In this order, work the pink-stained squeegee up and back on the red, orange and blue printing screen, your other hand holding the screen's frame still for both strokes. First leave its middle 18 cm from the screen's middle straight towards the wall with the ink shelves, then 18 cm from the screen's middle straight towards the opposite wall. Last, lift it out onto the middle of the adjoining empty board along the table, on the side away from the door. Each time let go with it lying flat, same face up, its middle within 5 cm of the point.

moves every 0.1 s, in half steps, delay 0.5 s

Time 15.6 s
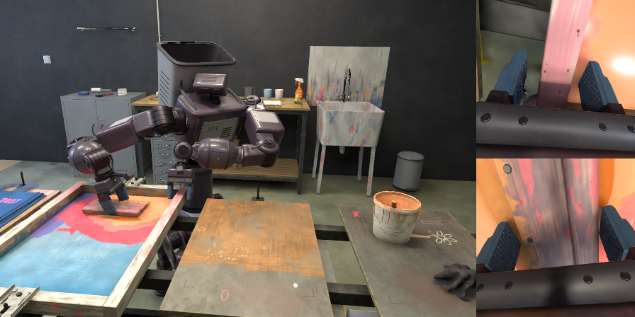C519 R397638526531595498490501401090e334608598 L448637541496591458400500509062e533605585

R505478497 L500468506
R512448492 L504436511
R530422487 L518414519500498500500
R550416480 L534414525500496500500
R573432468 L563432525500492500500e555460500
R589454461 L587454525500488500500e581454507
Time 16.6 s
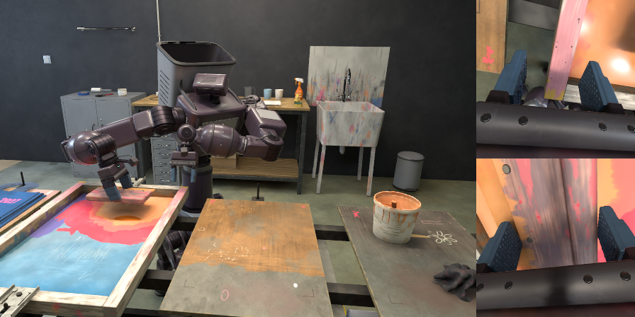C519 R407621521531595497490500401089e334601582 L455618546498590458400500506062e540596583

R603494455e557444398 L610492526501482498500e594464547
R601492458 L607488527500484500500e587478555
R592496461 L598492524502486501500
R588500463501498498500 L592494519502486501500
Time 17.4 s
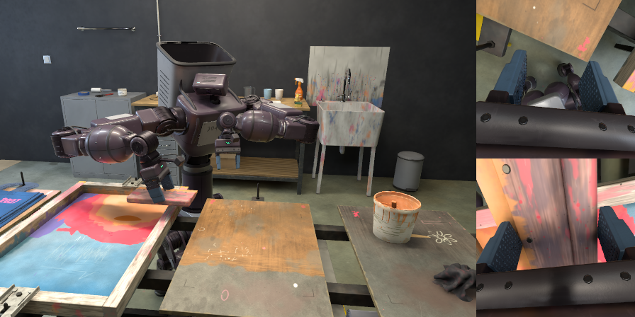C519 R449617503530595497490500401089e355578537 L499611556506591458401499483062e579583599

R523502486e520504480 L526500507500496500500
R525500487 L527498508500496500500
R525502490 L526496507500496500500
R523502491 L526496507500496500500
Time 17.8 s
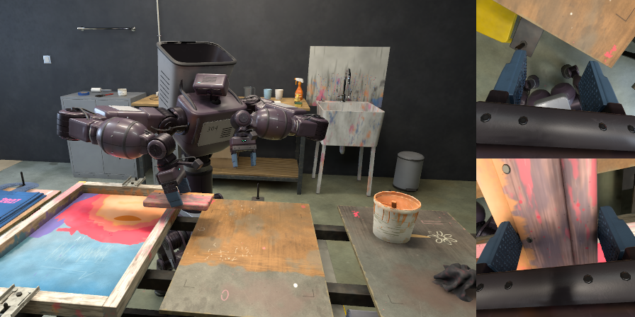C519 R460617498530595497490500400089e365562529 L511610559509591460403500477062e587582607

R536506483e529578472 L540498509500494500500
R558510473e553600461 L563494515500490500500
R579514468 L581494520500488500500
R591512463 L594490523500486500500
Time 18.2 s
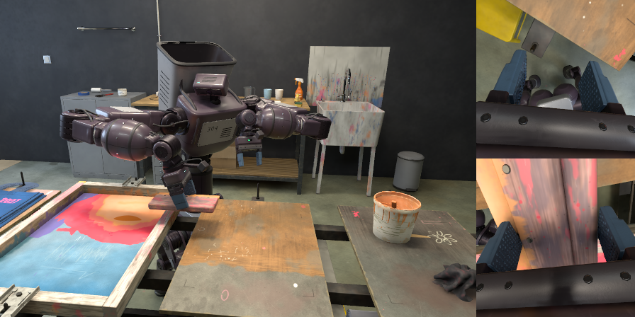C519 R465617496531595497491500400089e369567525 L516610561510591460403500474062e592582611

R595514461 L601488527501484498500e550482589
R599516459 L605488525501484498500e545478595
R599520456 L605490525500484500500e541482596
R598526458 L605490528502484501500e534484596
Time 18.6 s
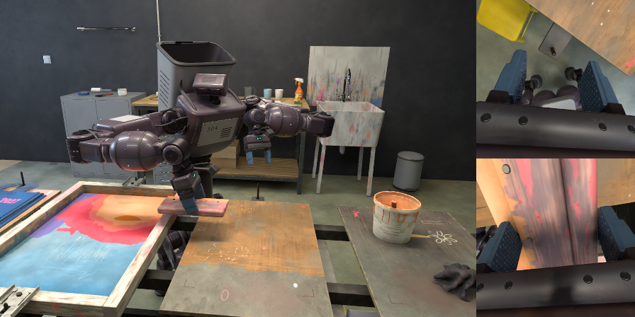C519 R477619490530595497491500400089e380584517 L529609563513591460405500468062e599581621

R594534460 L605490528502484501500e528484593
R576542465 L605488525500484500500e520480589
R554550475 L605490525500484500500
R533548484 L604488527500484500500
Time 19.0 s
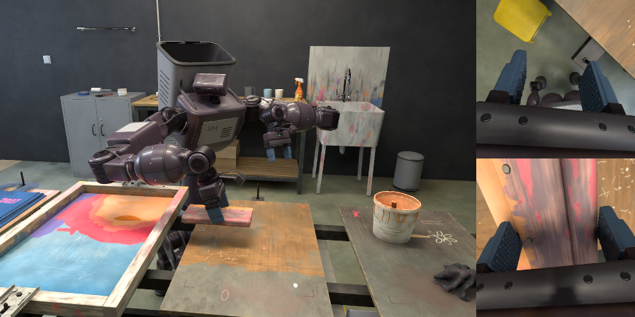C519 R498622482530595497491500400089e402596510 L551606569518591462410500457062e609578641

R520542489 L601490527500484500500e506494572
R511534494501502498500 L591490524500486497500
R504526495500502500510 L578492520501488498500
R500512497 L559492514500492500500
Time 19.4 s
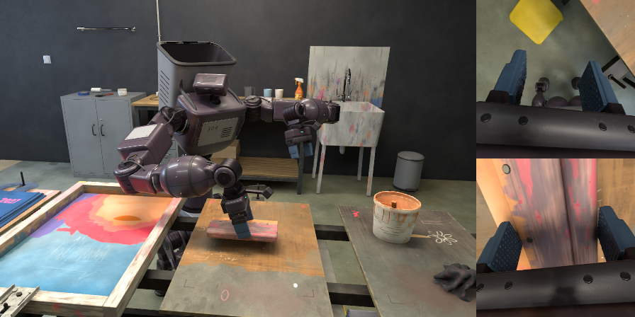C519 R514631475530595497491500400089e420602508 L574604574521591465415500447062e614574660

R500510500500500500500 L542496510500494500500
L523500504
hold
hold
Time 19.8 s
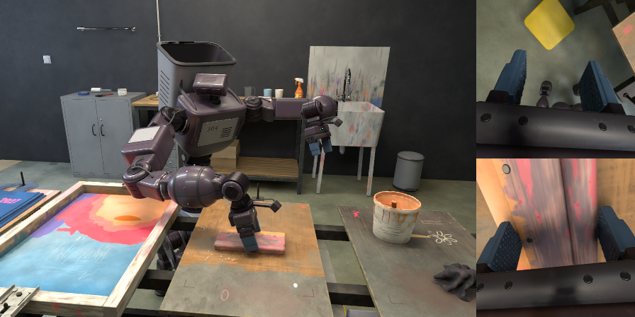C519 R518638473531595497491500400089e424605508 L593602579525591468421500438062e615572674

hold
hold
hold
R497486500
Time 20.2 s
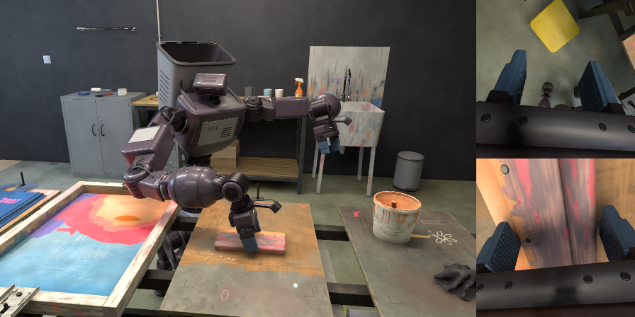C519 R518638473531595498491501400094e424605509 L599601581526591469423500436062e615571677

R495460503
R487430512496500499500
R478418526494500498500
R469424542494500495500
R464436554494500495500
R467446553495500496500
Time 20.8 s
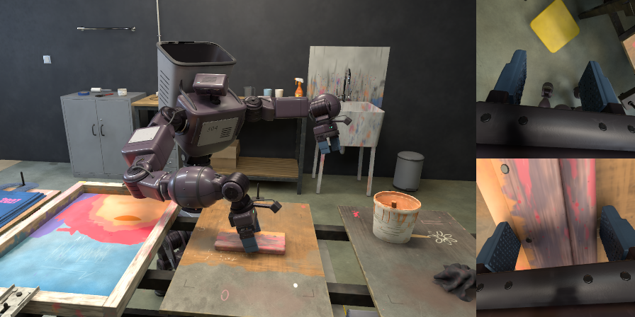C519 R518636473530595498491501400094e423604508 L599602580526591469423500436062e615571677

R472454547495500496500
R478466537497500497500
R483478525498500499500
R492490512
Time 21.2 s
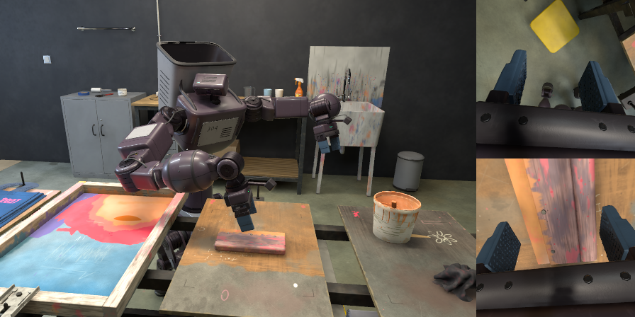C519 R512620480533594494491497400094e414597507 L599601580526591469423500436062e615571677

hold
R500500500
hold
L500500500
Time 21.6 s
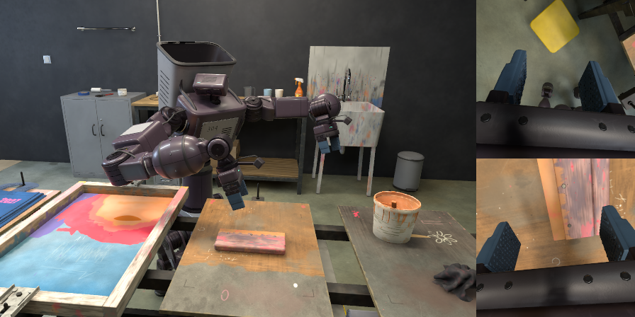C519 R507611489535593490490493401094e407593508 L599601580526591469423500436062e615571677

hold
hold
hold
hold
hold
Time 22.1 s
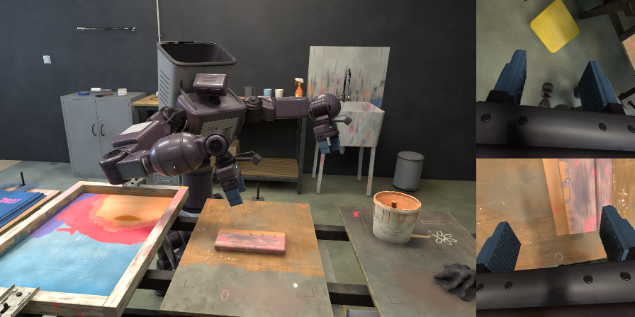C519 R506610490536593490490493401094e407593508 L599601580526591469423500436062e615571677

hold
hold
hold
hold
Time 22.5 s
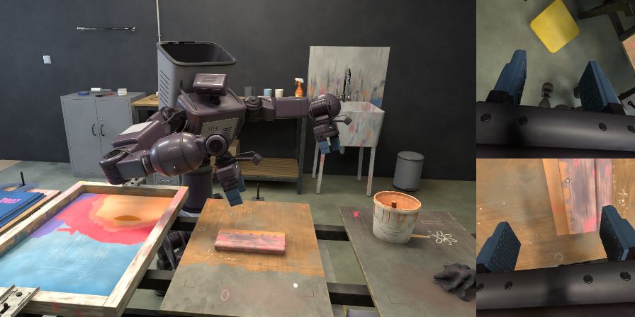C519 R506610490535593490490494401094e407593508 L599601580526591469423500436062e615571677

hold
hold
hold
hold
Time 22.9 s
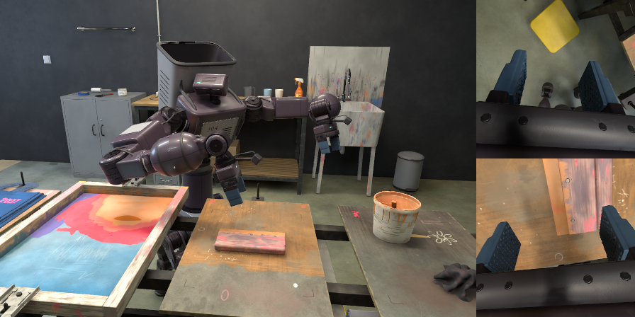C519 R506610490536593490490494401094e407593508 L599601580526591469423500436062e615571677

done
